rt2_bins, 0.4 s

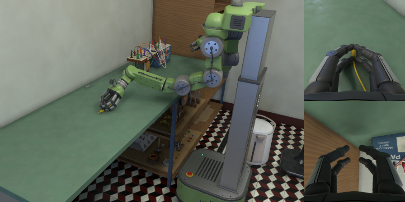R 429 -538 136, 70 -36 -62, 41 91 -7, 22, tips 18 -19 147, 18 19 147, -18 19 147, -18 -19 147. L 554 499 27, 18 82 -55, 98 -21 1, 0, tips 18 5 148, 18 -7 148, -18 -7 146, -18 9 146. Base. Camera -296 1588 742, 41 -80 -44, -88 -47 3

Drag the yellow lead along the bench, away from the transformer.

0 128 128 128 128 128 128 211 128 128 128 128 128 128 128 128 128 128 128 128 74 159 128 126 128 187 255 128 128 128 128 128 128 128 128 128 128 128 128 128 128 128
